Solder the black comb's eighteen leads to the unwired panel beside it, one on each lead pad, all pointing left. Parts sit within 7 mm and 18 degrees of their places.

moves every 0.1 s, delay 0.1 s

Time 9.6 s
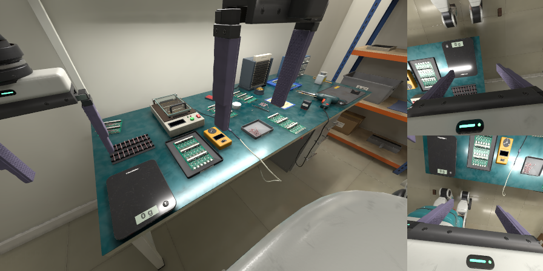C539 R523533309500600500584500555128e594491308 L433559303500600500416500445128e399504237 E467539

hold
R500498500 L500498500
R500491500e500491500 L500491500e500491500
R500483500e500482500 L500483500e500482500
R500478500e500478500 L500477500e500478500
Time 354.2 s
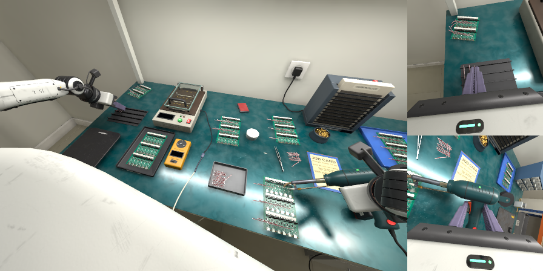C550 R612601287559576527580440496044e625516226 L396623402513582556597500477001e379538296 E527550

hold
hold
hold
hold
R499501496 L500491500
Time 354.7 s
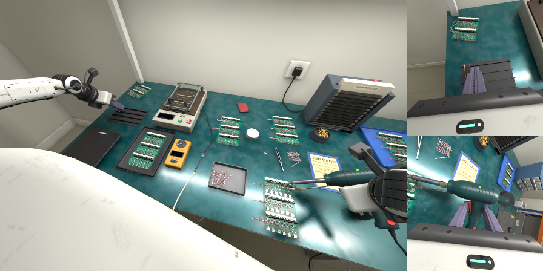C550 R612601287559576527580440496044e625516226 L396622402513582556597500477001e379537295 E527550

R499502493500499499500 L503481498500502500500
R499502494 L517478490499505500500
L533482480498508500500
L546488472497512501500
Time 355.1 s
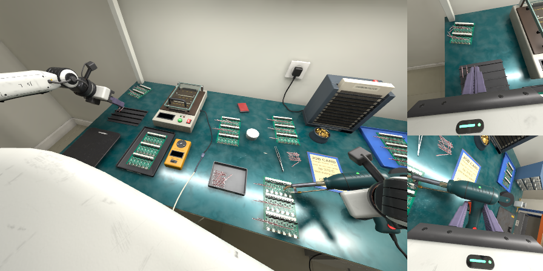C550 R612602285559576528579439496044e625517225 L401614399516582554596500472001e377534293 E527550

L555494467497514501500
L557498466497515501500
L556501465496516502500
L555501466496516502500
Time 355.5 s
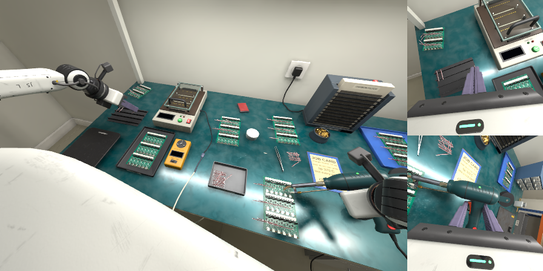C550 R612602285559576528579439497044e625517225 L425612385525585546588500453001e376530290 E527550

L554501467497515501500
L552501468497515501500
L550501468496516502500
R500499500 L549501469497516502500
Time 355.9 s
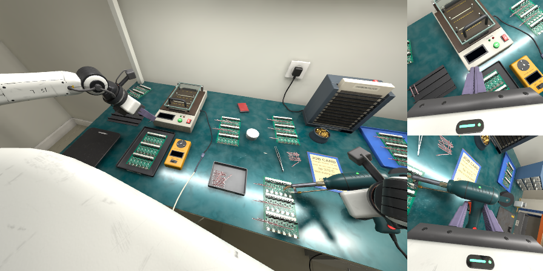C550 R612602285559576528579439497044e625517226 L448612370531588536575500434001e377532292 E527550

L548501470497516502500
L548500470497515502500
L548500470498515502500
L547501470498515503500e521521524
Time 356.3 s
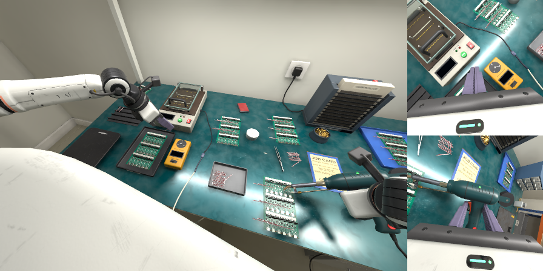C550 R612602285559576528579439497044e625517225 L470612357535590524557500418001e382541299 E527550

L547501470498516503500
L547500470498516503500
L547501469498515503500
L547500469499515503500
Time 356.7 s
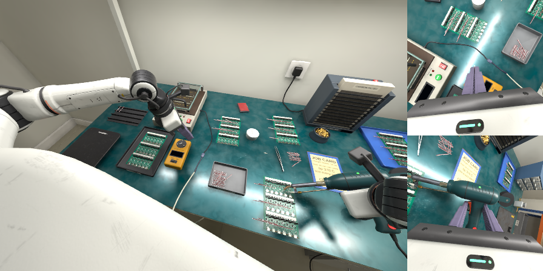C550 R612601285559576528579439497044e625517225 L491612344535593513536500407001e393551311 E527550

L548500470499515503500
L549501469499515503500
L549500468499515503500
L550500468499515503500
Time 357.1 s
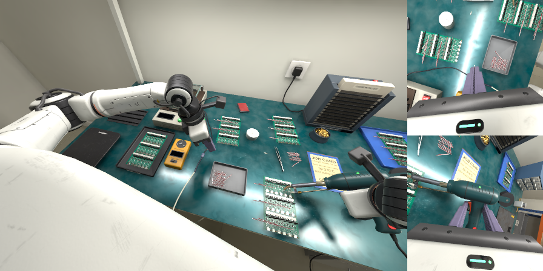C550 R612601285559576528579439497044e625517225 L512613330532595504513500401001e413560322 E527550

L552500467500515503500
L554500466500515503500
L555501465500515503500
L555504466501514502500
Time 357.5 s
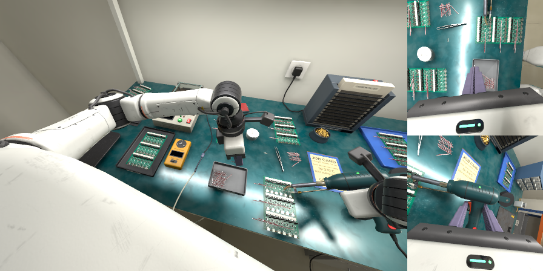C550 R612601285559576528579439497044e625517225 L536613315527596497490499400001e441564328 E527550

L554508468501512502500
L547515475500507501500
L538520483500503499500
L526520490
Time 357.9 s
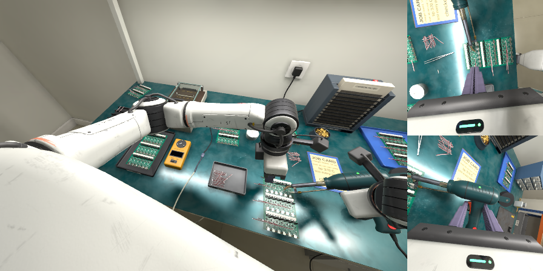C550 R612601285559576528579439497044e625517225 L557618303522597494475499403001e468564324 E527550

L516516495
L507509499
hold
hold
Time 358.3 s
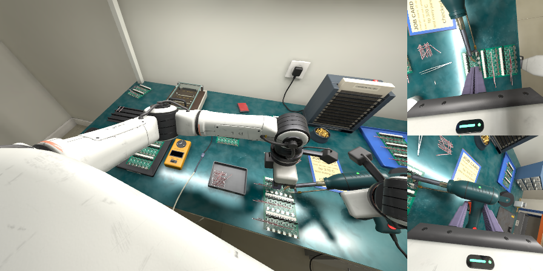C550 R612601285559576528579439497044e625517225 L564623301523597494475500403001e475567320 E527550

L500500500
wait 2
R499501502 L501503500
R498503504 L503506499
R498504505 L503507499
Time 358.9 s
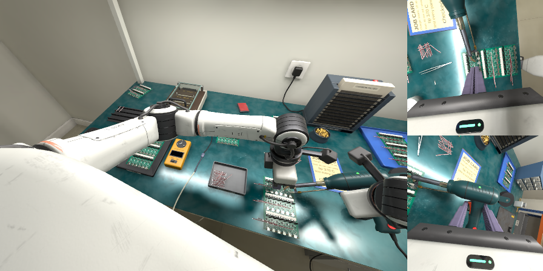C550 R612602286559576528579439497044e625517226 L564624301524597494475500403001e475567320 E527550

R498504504 L502506500
R499504502 L501504500
R500503501
R500502500
